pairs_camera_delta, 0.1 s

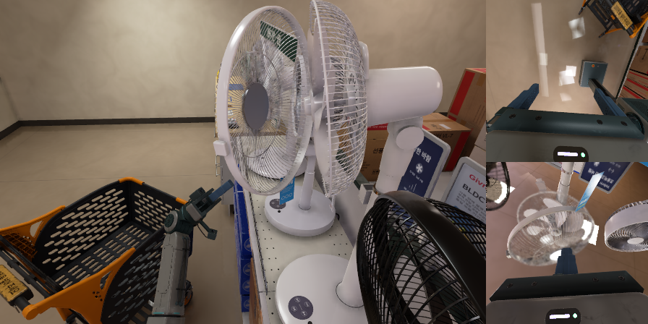R -40 63 770, 73 -59 -35, 29 -20 93, 0. L -1182 97 385, -1 86 50, 100 -3 8, 110. Camera 1873, 1 -86 -51

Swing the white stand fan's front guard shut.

R: position x=+4 y=+0 z=-4 rotation rx=+0.2 ry=+0.4 rz=-0.7 | L: position x=+0 y=+0 z=+0 rotation rx=+0.1 ry=+0.0 rz=+0.0
